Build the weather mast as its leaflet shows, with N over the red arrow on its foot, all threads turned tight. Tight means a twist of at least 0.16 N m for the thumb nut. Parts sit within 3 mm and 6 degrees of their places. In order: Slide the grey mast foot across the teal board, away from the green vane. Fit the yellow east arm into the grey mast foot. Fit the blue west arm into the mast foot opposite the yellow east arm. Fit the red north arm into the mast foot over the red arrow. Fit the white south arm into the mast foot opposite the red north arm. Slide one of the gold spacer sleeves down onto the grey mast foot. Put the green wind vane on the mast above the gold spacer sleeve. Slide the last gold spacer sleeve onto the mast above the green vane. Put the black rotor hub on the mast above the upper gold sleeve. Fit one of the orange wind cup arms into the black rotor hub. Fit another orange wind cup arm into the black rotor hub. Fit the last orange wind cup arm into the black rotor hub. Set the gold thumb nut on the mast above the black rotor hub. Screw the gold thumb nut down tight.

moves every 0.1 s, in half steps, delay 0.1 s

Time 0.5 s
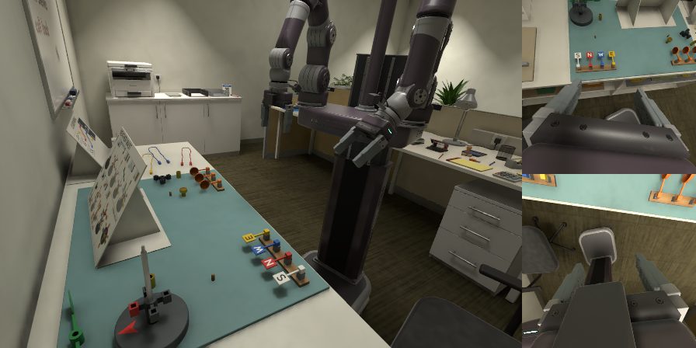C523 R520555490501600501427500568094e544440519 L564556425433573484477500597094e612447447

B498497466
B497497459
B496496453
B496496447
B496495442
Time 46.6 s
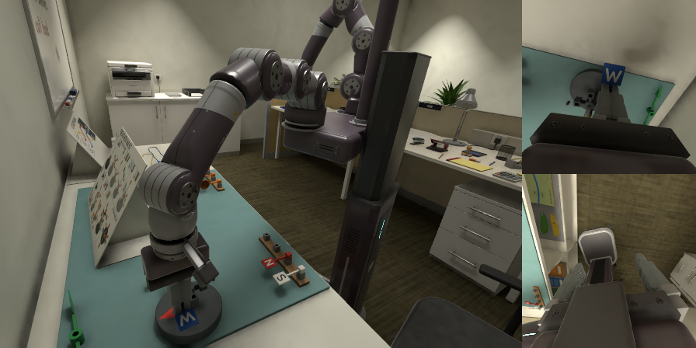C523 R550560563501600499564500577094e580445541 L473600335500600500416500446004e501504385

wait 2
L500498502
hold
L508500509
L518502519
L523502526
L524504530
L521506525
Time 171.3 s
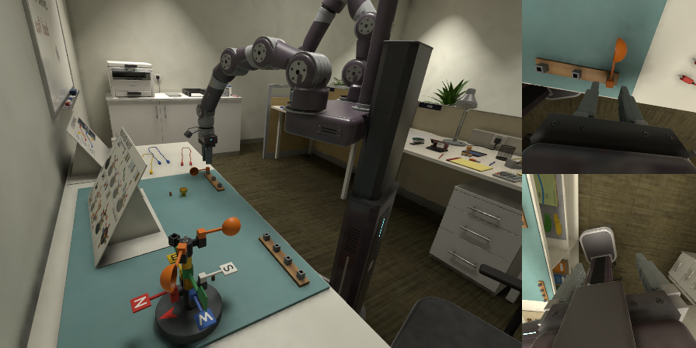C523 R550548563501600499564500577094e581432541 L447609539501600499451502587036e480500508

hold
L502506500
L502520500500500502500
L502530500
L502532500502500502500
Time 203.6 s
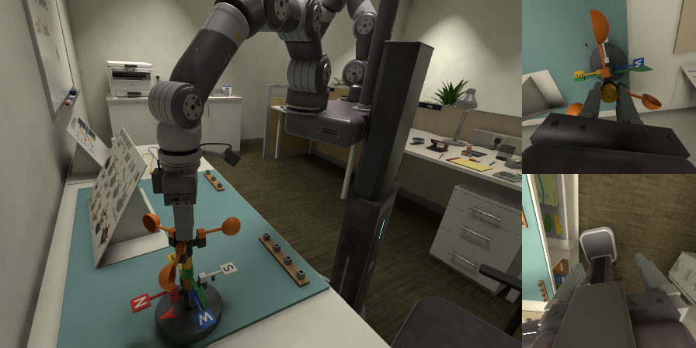C523 R550548562501600500564500577094e580432542 L471574354500600499509499400029e502473400

L501498504502610498500
L501498504500608498500
L501498504500608500500
L501498506502608500500
L501498506502608500500
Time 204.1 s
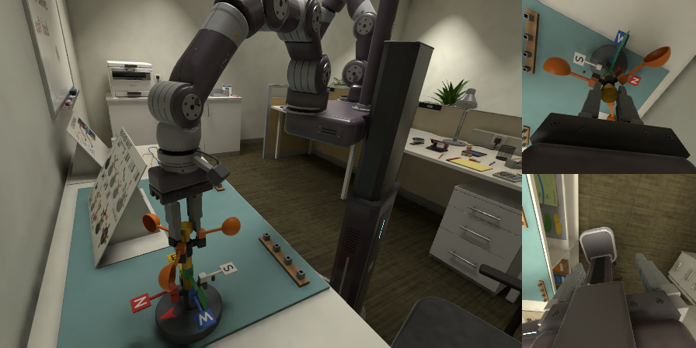C523 R550548563501600500564500577094e580432542 L471574354500600498421499438029e502473400

L501498506502608500500
L501498506502598500500
L501498506500582500500
L501498506500550500500
hold
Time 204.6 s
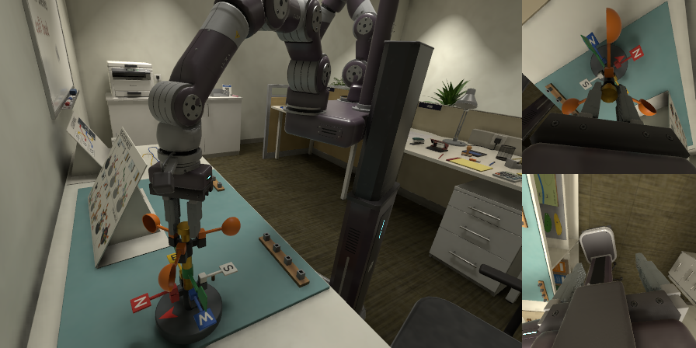C523 R550548563501600500564500577094e580432542 L471574354500600498403500524029e502473400

hold
hold
L500498502500500500500
hold
hold
hold
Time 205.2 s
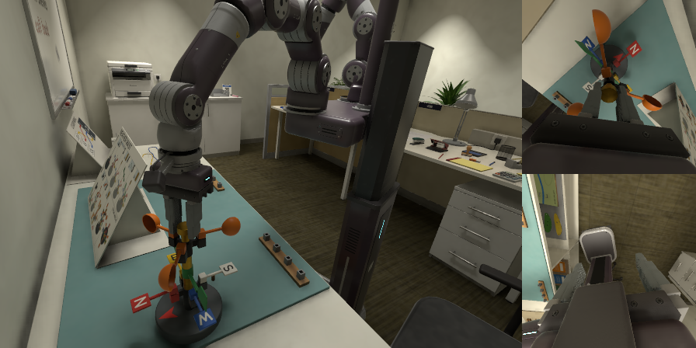C523 R550548563501600499564500577094e580432542 L471574354500600498405500532029e502473400

L500498502500500500500
hold
hold
hold
L500498502500500500508
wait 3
L502498502500492500500
L503498504500462500500
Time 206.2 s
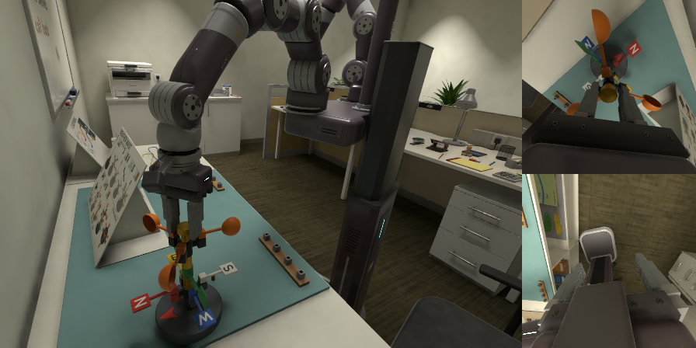C523 R550548563501600499564500577094e580432542 L471574354500600498405500532037e502473400

L503498504500430500500
L501498504500408500500
L501498504500396500500
L502498502500392500500
L502498502500392500500
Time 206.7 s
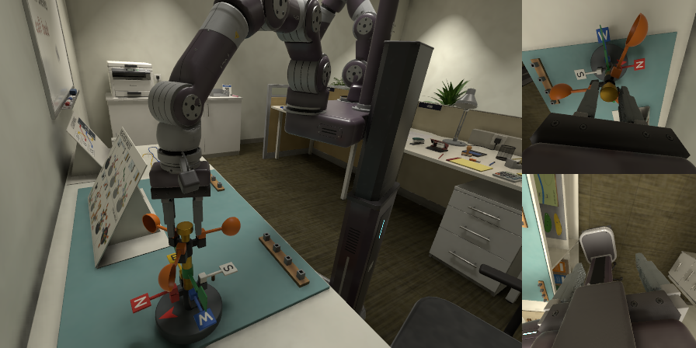C523 R550548563501600499564500577094e580432542 L471574354500600499405500469037e501473400

L502498502498390500500
L500498502498390500500
L500498502498392500500
L500498502500392502500
L502498502500392502500
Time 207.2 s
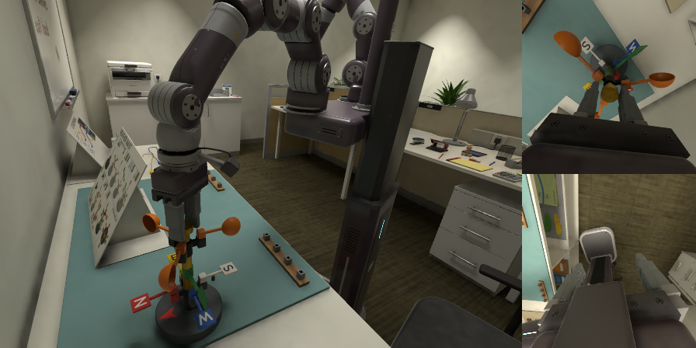C523 R550548563501600499564500577094e580432542 L471574354501600499474499403037e501473400

L502498502500392500500
L502498502498392500500
L500498502498392500500
L500496502500390500500
L500498502500392502500
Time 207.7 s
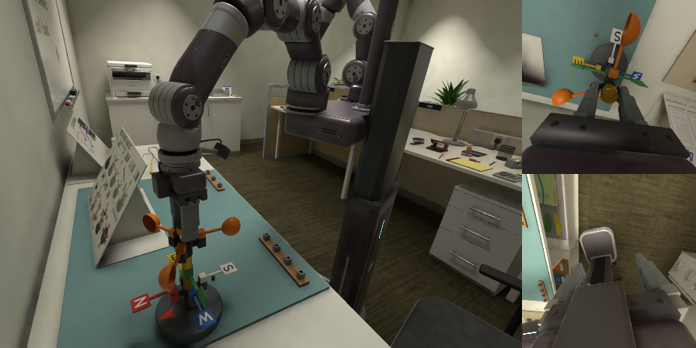C523 R550548563501600499564500577094e580432542 L471574354500600499568499426037e501473400

L502498502498392502500
L502498502498390500500
L500496502500392500500
L500498502500392500500
L500498500498392500500
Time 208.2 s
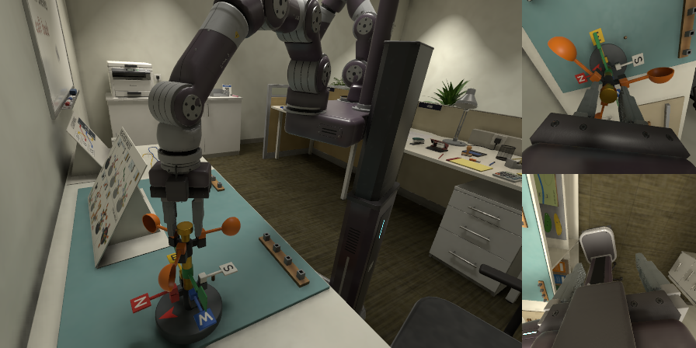C523 R550548563501600499564500577094e580432542 L471574354500600499599500517037e501473399

L502498500498390500500
L502498502498390502500
L502498502498394502500
L500498502498404500500
L500498502500422500489
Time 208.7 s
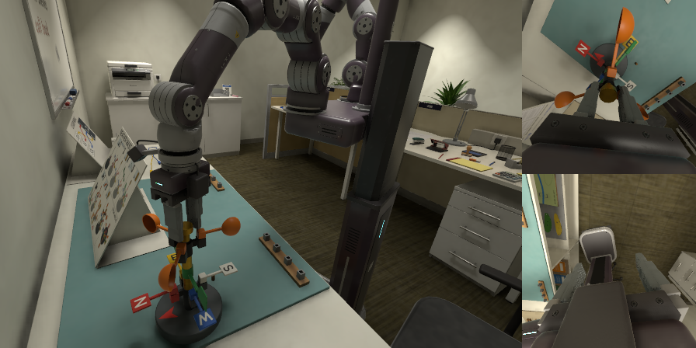C523 R550548563501600499564500577094e580432542 L471574354500600499540501592037e501473399

L500498502500454500500
hold
L503498504500498500500
hold
hold
L503498504500534500500
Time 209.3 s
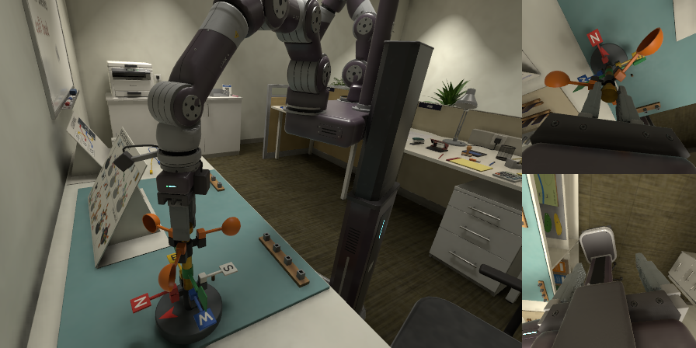C523 R550548563501600499564500577094e580432542 L471574354500600499504501600029e501473399

L503498504500570500500
L503498504500594500500
L503498504502604500500
L503498504502610500500
L503498504500610498500
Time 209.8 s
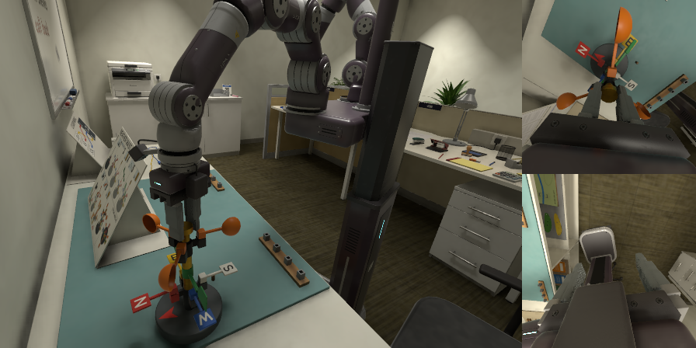C523 R550548563501600499564500577094e580432542 L471574354500600499560501580029e501473399

L503498504500610498500
L501498504502608498500
L501498504502608500500
L501498504502608500500
L501498504502610498500
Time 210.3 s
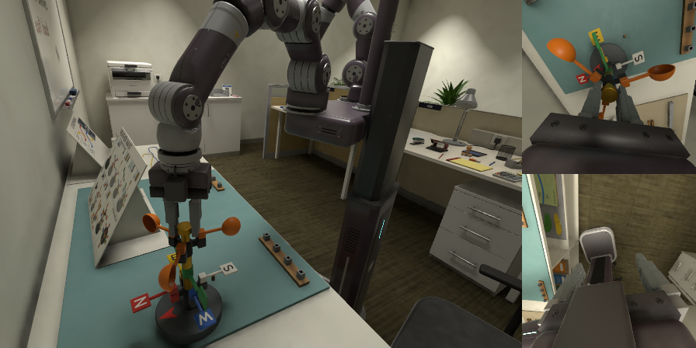C523 R550548563501600500564500577094e580432542 L471574354500600499600500493029e501472399

L501498504502608498500
L501498504500608500500
L501498504500608500500
Re498500500 L501498504502608498500e501508504
L501498504502610498500
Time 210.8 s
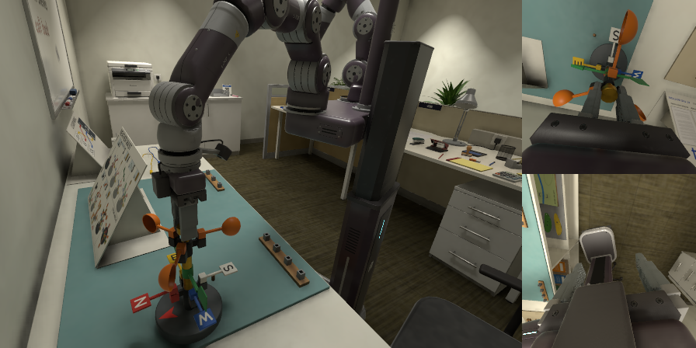C523 R550548563501600500564500577094e580432542 L471574354500600499548499412029e501472399

L501498504500610500500
L501498504500608500500
L501498504502608500500
L501498504502610500500
L501498504502608500500
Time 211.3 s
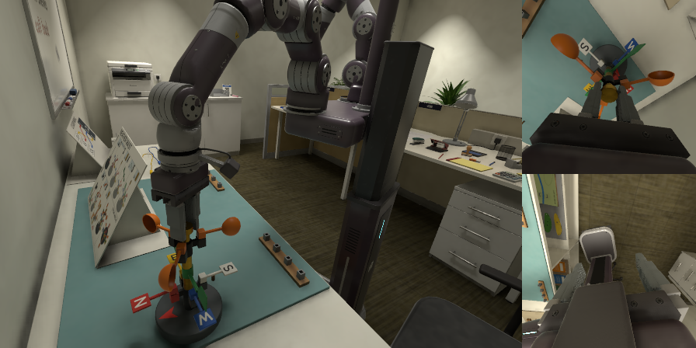C523 R550548563501600500564500577094e580432542 L471574354500600499452499412029e501473400

L501498504500608498500
L501498504500610498500
L501498504502608500500
L501498504502598500500
L501498504502582500500
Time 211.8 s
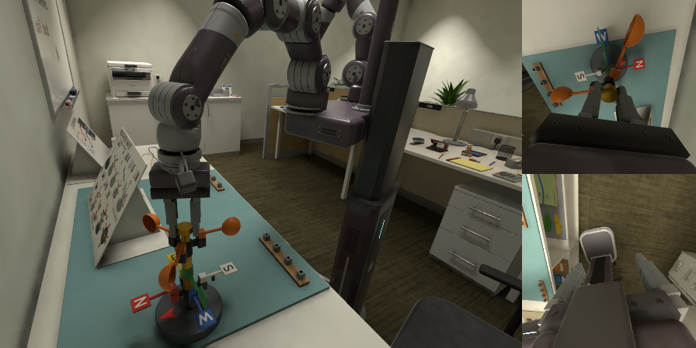C523 R550548563501600499564500577094e580432542 L471574354500600498400500492029e501473400

L501498504500550500500
L501498504500518500500
hold
hold
L501498504500498500508
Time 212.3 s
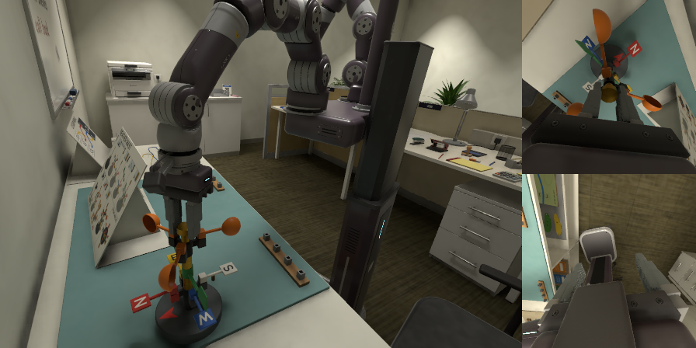C523 R550548563501600500564500577094e580432542 L471574354500600498405500531029e501473399

hold
hold
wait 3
L500498502500500500500
hold
L502498502500480500500
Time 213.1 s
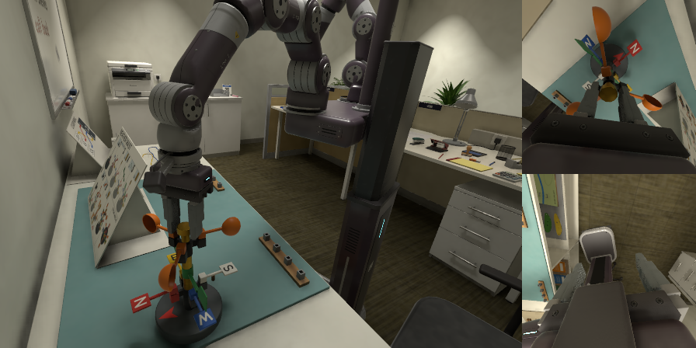C523 R550548563501600499564500577094e580432542 L471574354500600499405500531037e501473400

L502496502500448500500
L502496502500418500500
L500498500498398500500
L500498500498388500500
L500498502500386500500
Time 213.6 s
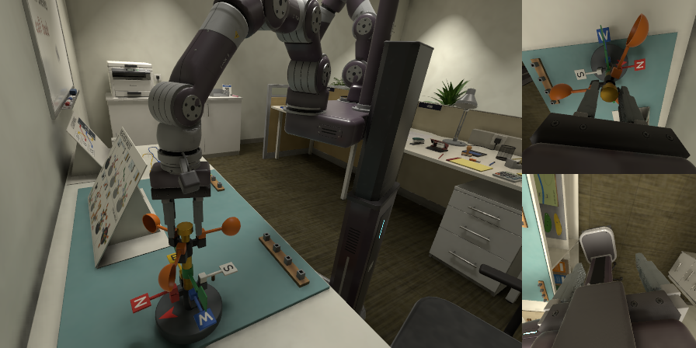C523 R550548563501600499564500577094e580432542 L471574354500600499405500468037e501473399

L502498502500386500500
L502498502498386500500
L502498502498384500500
L501498504498386502500
L500498502498386502500
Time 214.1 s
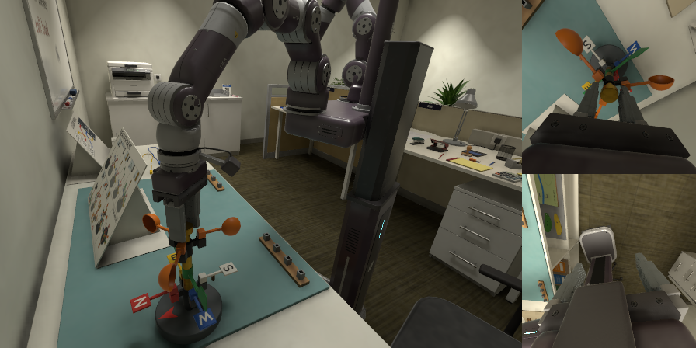C523 R550548563501600499564500577094e580432542 L471574354501600499480499402037e501473399

L500498502500386500500
L502498502500386500500
L502498502500384500500
L502498502498384502500
L500498502498386502500
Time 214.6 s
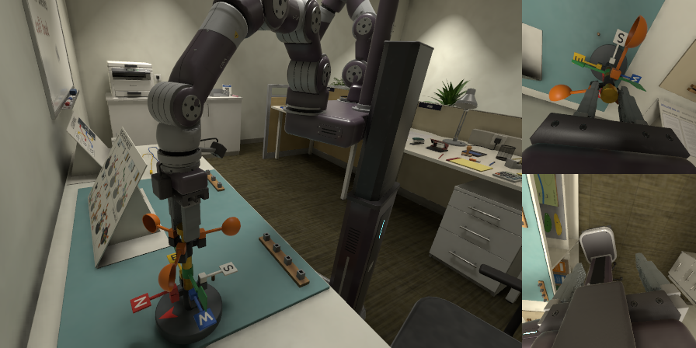C523 R550548563501600499564500577094e580432542 L471574354501600499575499434037e501473399

L500498502500386500500
L500498502500386500500
L500498502498386500500
L502498502498386500500
L502498502498386502500
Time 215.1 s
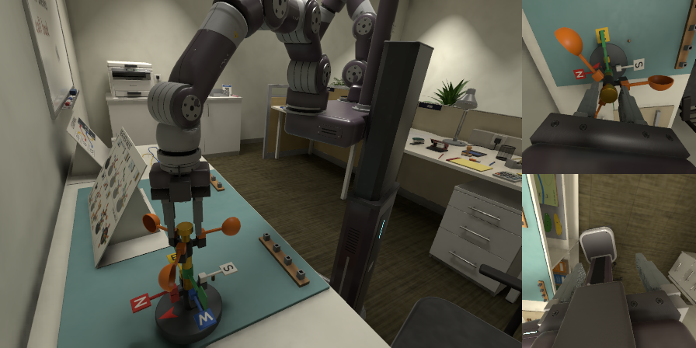C523 R550548563501600499564500577094e580432542 L471574354501600499595500532037e501473399

L502498502498386502500
L500498502500386500500
L500498502500386500500
L500498502498386500500
L502498502498386500500
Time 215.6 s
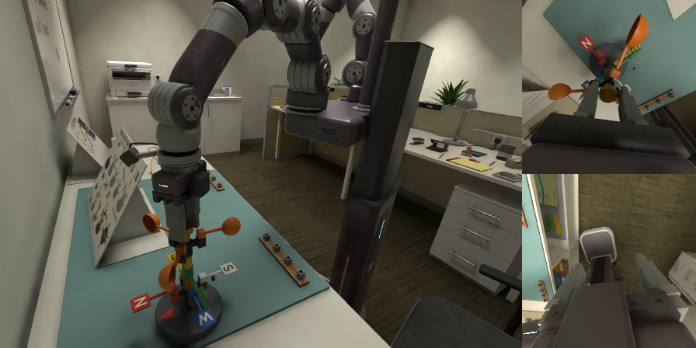C523 R550548563501600499564500577094e580432542 L471574354500600499519501598037e501473399

L502498502498392502500
L502498502498402502500
L500498502500430500489
L500498502500466500500
hold
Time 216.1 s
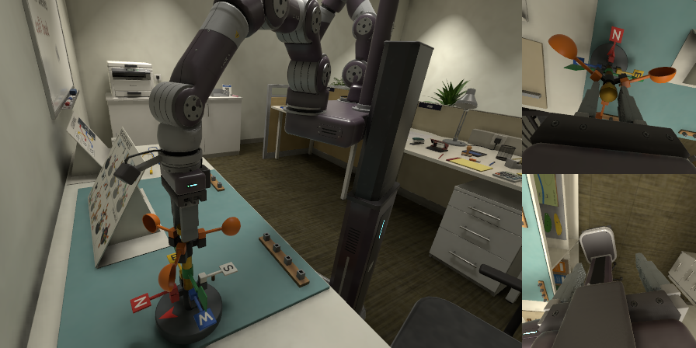C523 R550548563501600499564500577094e580432542 L471574354500600499441501581029e501473399

hold
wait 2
L500498502500536500500
Re498500500 L500498502500574500500e501508504
L500498502500598500500
L501498504500608498500
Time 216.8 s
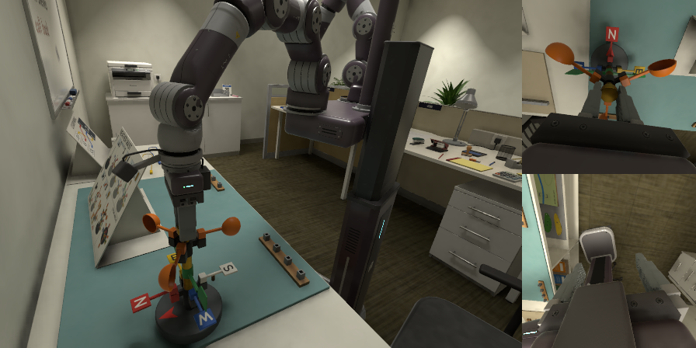C523 R550548563501600500564500577094e580432542 L471574354500600499463501593029e502473399

L499498504500612498500
L499498504502612500500
L499498504502614500500
L499498504502614500500
L501498504502614500500
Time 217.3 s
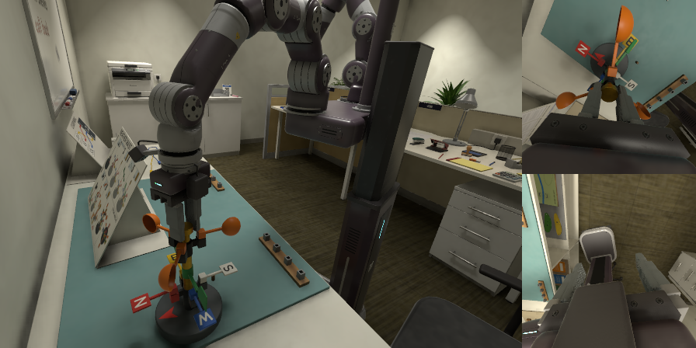C523 R550548562501600500564500577094e580432542 L471574354500600499560501580029e502473400

L501498506502612500500
L501498506502614498500
L501498506502616498500
L501498506502614498500
L501498506502614498500
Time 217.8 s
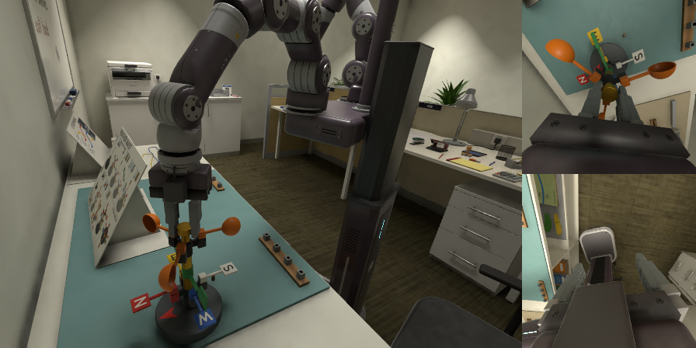C523 R550548562501600500564500577094e580432542 L471574354500600499599500488029e501473400

L501498506502614498500
L503498506502614498500
L503498506502614498500
L503498506502614498500
L503498506502616500500
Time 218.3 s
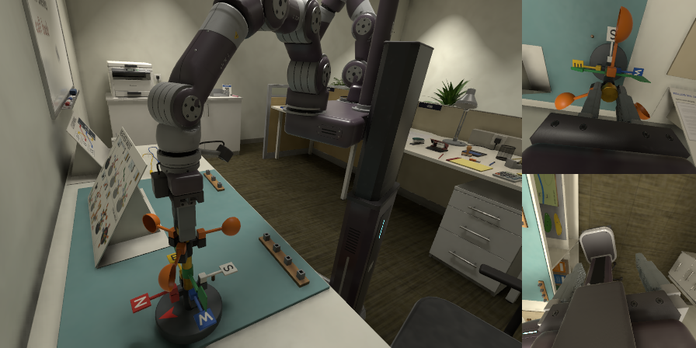C523 R550548563501600500564500577094e580432542 L471574354500600499540499408029e501473399

L503498504502614500500
L503498504502614498500
L503498504500614498500
L503498504500614500500
L503498504502614500500
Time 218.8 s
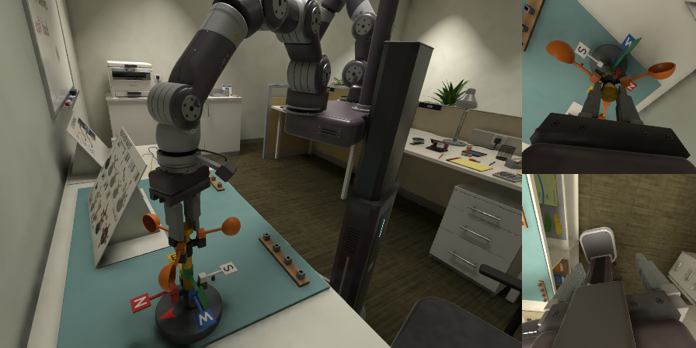C523 R550548563501600499564500577094e580432542 L471574354500600499440499420029e501473399

L503498504502616500500
L502498502502612498500
L502498502500604498500
L502498502500586500500
L500498502500552500500
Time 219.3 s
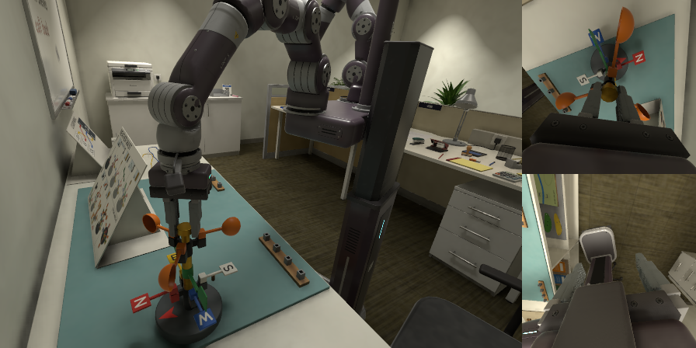C523 R550548563501600499564500577094e580432542 L471574354500600499400500509029e501473399

hold
hold
hold
L500498502500500500510
L500498502500500500508
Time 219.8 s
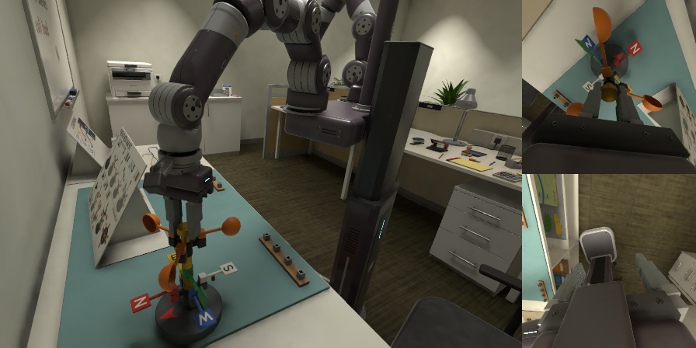C523 R550548563501600499564500577094e580432542 L471574354500600499405500531029e501473399

hold
hold
L502498502500480500500
L502498502500448500500
L502498502498418500500
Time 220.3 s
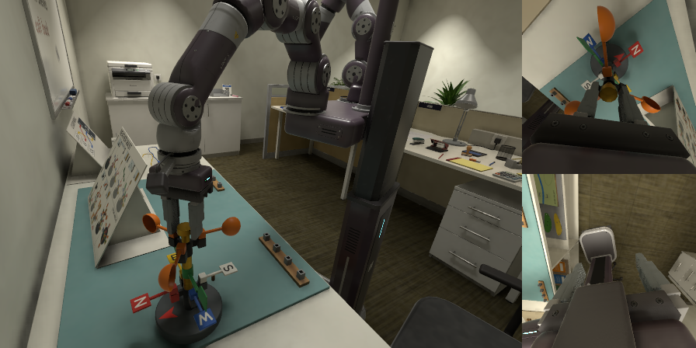C523 R550548563501600499564500577094e580432542 L471574354500600499402500521037e501473399

L500498502498400500500
L500498502500390500500
L500498502500386502500
L502498502498388500500
L502498502498386500500
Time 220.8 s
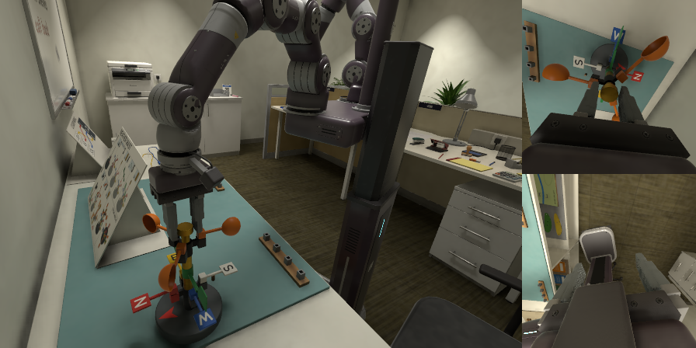C523 R550548563501600499564500577094e580432542 L471574354500600499426499433037e501473399

L502498502500386500500
L500498502500386502500
L500498502498388500500
L502498502498386500500
L502498502500386500500
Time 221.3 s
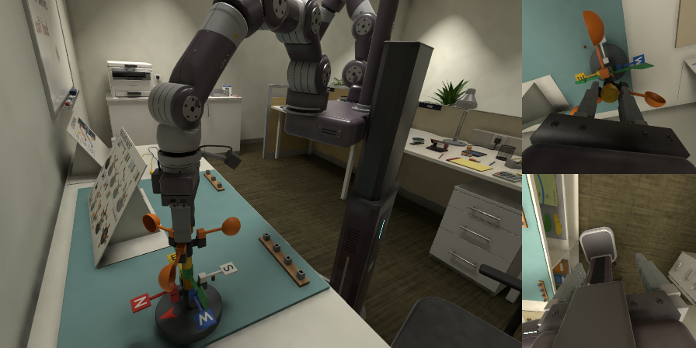C523 R550548563501600499564500577094e580432542 L471574354500600499520499402037e501473399

Re498500500 L500498502500386502500e502508502
L500498502498386502500
L500496502498388500500
L502496502500388500500
L502498502500388500500
